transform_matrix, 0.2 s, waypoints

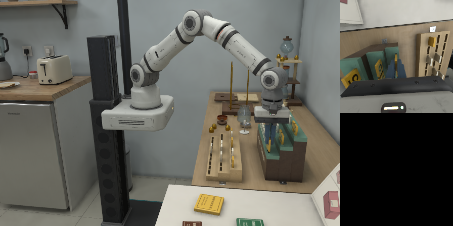R 605 -360 142, 1 0 -100, -100 0 -1, 5. Base. Camera 445 -1396 577, -18 93 -31, 98 18 -3
matrix: 0.000 -1.000 0.005 0.605 -1.000 0.000 -0.003 -0.360 0.003 -0.005 -1.000 0.142; gripper: 0.005
base: 0.000 0.000 0.000

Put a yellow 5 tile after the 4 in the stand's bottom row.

matrix: 0.000 -1.000 0.005 0.605 -1.000 0.000 -0.002 -0.360 0.002 -0.005 -1.000 0.132; gripper: 0.000
